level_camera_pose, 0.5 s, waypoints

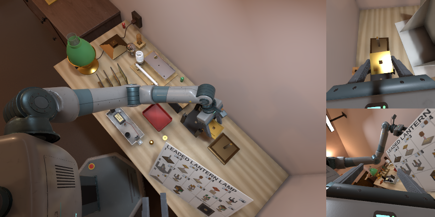R -4 894 -54, -8 -4 100, 50 86 8, 128. L 286 982 261, 35 89 -31, -66 0 -75, 79. Base. Camera 1927, 3 94 35, 100 -3 0
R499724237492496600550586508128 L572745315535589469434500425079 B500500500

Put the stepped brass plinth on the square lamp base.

R499724236492496600551586508128 L594747297532588465426500433069
